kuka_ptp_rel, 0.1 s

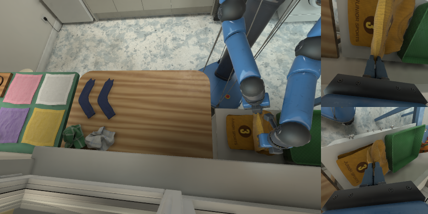R joints -43 28 58 28 -73 9, 430 244 317, -14 49 -86, -44 75 49, 8. L joints 9 23 71 -8 -93 20, 566 328 318, -1 15 -99, -50 86 13, 8. Torso joints 832. Base. Camera 815 42 1028, -20 -27 -94, -56 82 -12

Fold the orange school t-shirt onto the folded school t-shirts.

R: PTP_REL {A1 0.08, A2 0.10, A3 -0.39, A4 0.05, A5 0.21, A6 -0.21}
R: GRIP(7.1)
L: PTP_REL {A1 -0.05, A2 0.06, A3 -0.30, A4 0.01, A5 0.23, A6 0.08}
L: GRIP(8.3)
